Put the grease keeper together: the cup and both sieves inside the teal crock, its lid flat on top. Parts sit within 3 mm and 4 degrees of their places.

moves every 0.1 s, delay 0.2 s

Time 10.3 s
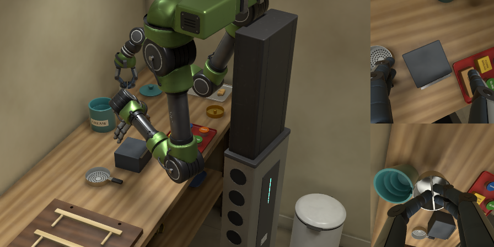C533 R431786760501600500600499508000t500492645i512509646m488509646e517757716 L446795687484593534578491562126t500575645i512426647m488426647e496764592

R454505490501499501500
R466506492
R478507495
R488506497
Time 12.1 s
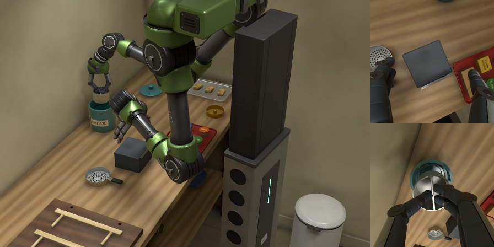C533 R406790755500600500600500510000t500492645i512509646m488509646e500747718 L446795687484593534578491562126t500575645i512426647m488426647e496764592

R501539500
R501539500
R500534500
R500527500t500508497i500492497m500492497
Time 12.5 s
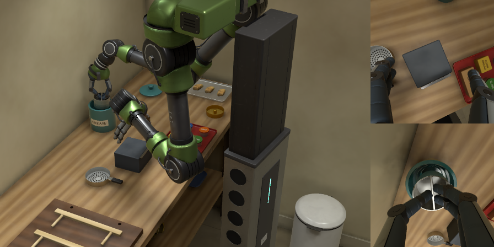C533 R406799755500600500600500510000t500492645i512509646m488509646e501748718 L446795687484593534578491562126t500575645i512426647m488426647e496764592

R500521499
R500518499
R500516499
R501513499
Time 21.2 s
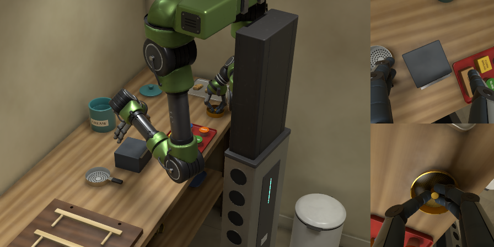C533 R531830779493600499599507510003t500491644i512511646m488511646e550765696 L446795687484593534578491562126t500575645i512426647m488426647e495764592

R496458498
R492445497
R484439495i500485493m500490496
R475437494t500513494m500498500
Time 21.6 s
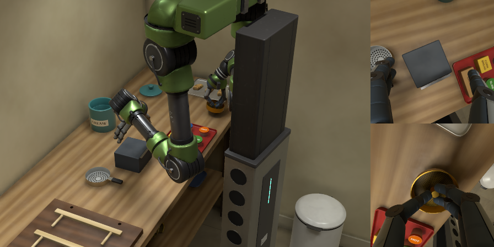C533 R530821779493600499599507510001t500492643i512513646m488507644e550765695 L446796687484593534578491562126t500575645i512426647m488426647e495764592

R464442491i500479490m500504503
R453450490500500499500
R444461487
R437472486t500511495i500481491
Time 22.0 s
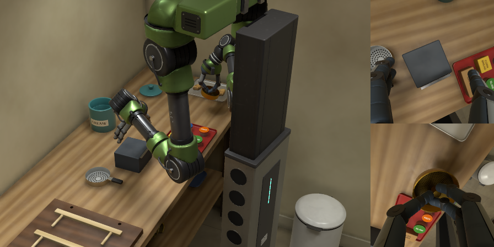C533 R522801777494600500599506510000t500494643i512515647m488501642e550765695 L446795687484593534578491562126t500575645i512426647m488426647e495764592

R433482485500500500500
R431490485500500500500
R430495485500500499500i500480490m500505502
R430498485
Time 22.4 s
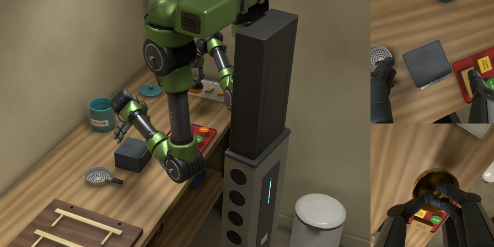C533 R505793774495600500599505510000t500494643i512515647m488501642e549765697 L446796687484593534578491562126t500575645i512426647m488426647e495764592

R430499485
R430499485501500500500
R430499485
R430499485501500500500
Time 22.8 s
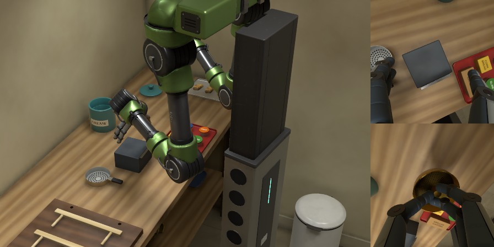C533 R482792770497600499599503510000t500495643i512515647m488501642e545765702 L446795687484593534578491562126t500575645i512426647m488426647e495764592

R430499485500500499500t500510495m500506503
R430499485
R430499485
R430499485500500500500
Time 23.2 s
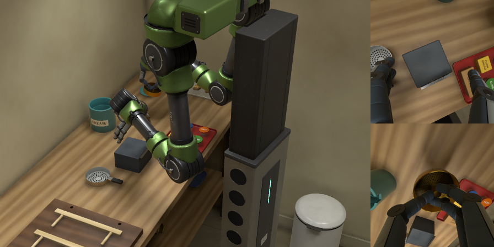C533 R457792765498600500600502510000t500495643i512515647m488501642e536763708 L446795687484593534578491562126t500575645i512426647m488426647e496764592

R430499485
R430500485500500500500i500479490m500507504
R432501485
R436502486501500500500
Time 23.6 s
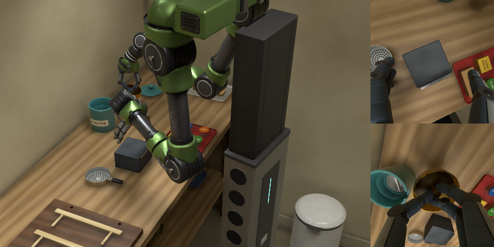C533 R434792760499600500600501510000t500495643i512515647m488501642e523759714 L446796687484593534578491562126t500575645i512426647m488426647e496764592

R443503488
R453505489
R465506492i500479489m500508504
R477507494
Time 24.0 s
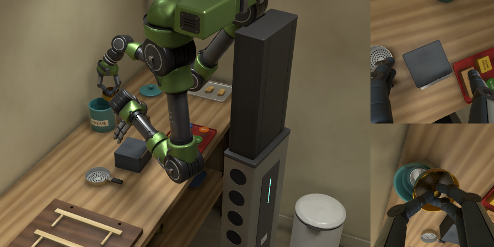C533 R413793756500600500600500510000t500495643i512515647m488501642e508752717 L446796687484593534578491562126t500575645i512426647m488426647e496764592

R488505497
R495503499t500507497i500481491m500510505
Rt500504498i500484493m500511505
hold
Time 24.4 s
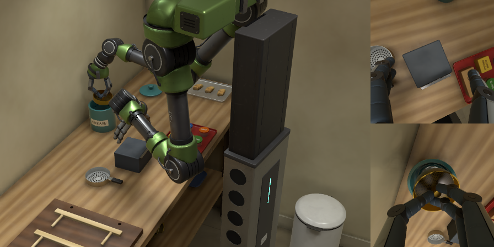C533 R406795754500600500600500510000t500495643i512515646m488501643e501748718 L446796687484593534578491562126t500575645i512426647m488426647e496764592

hold
Ri500482492
hold
hold
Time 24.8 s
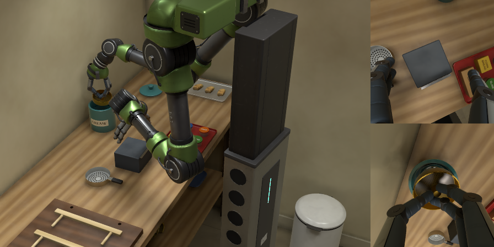C533 R405796755500600500600500510000t500494643i512515646m488502643e500747718 L446796687484593534578491562126t500575645i512426647m488426647e496764592

R502499500
Rt500507497
Ri500481491
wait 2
R502494500t500508496m500510504
R505489500
R516484502i500480491
R529482505
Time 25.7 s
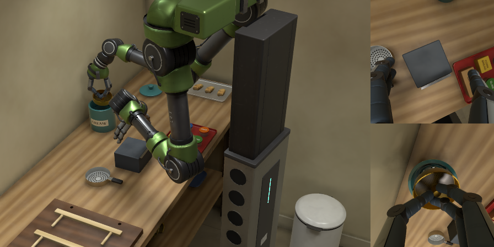C533 R405796755500600500600500510000t500494643i512515646m488502643e501748718 L446796687484593534578491562126t500575645i512426647m488426647e496764592

R547484509499500499500
R560487511
R569491513t500510495i500479489
R573494514498500498500
